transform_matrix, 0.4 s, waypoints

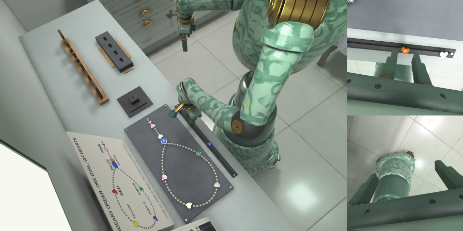R 364 -192 960, 0 0 -100, 0 -100 0, 110. L 278 218 916, 0 0 -100, 63 -77 0, 28. Base. Camera 146 757 1895, 18 -47 -86, -97 -21 -9
right matrix: 1.000 0.000 -0.001 0.364 0.000 -1.000 0.000 -0.192 -0.001 0.000 -1.000 0.960; gripper: 0.110
left matrix: 0.775 0.632 -0.004 0.278 0.632 -0.775 -0.001 0.218 -0.003 -0.001 -1.000 0.916; gripper: 0.028
base: 0.000 0.000 0.000

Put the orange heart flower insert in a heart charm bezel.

right matrix: 1.000 0.000 0.000 0.364 0.000 -1.000 0.000 -0.191 0.000 0.000 -1.000 0.961
left matrix: 0.787 0.617 -0.004 0.278 0.617 -0.787 -0.003 0.217 -0.005 0.000 -1.000 0.887
